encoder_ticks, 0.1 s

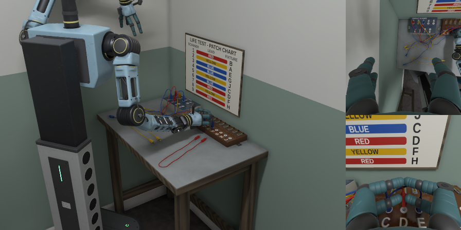R joints -22 7 17 86 51 26 57, 427 -500 89, 83 -56 -3, -56 -83 0, 0, tips 19 -5 109, 19 7 109, -19 10 109, -19 -10 109. L joints 155 -7 -126 80 -32 71 -64, 446 -61 500, 29 2 -96, -51 -84 -17, 112, tips 19 66 131, 19 -66 131, -19 -66 131, -19 66 131. Torso joints 795. Base. Camera -1132 -926 853, 84 34 -43, 37 -93 -2
1795,2133,2244,3022,2624,2344,2698,0,19,-5,109,19,7,109,-19,10,109,-19,-10,109,3808,1973,611,2961,1687,2859,1325,112,19,66,131,19,-66,131,-19,-66,131,-19,66,131,795,0,0,2048

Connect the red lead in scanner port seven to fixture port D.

1798,2115,2265,3036,2638,2297,2670,0,19,-3,108,19,5,107,-19,8,108,-19,-8,108,3808,1973,611,2961,1687,2858,1325,112,19,66,131,19,-66,131,-19,-66,131,-19,66,131,795,0,0,2048
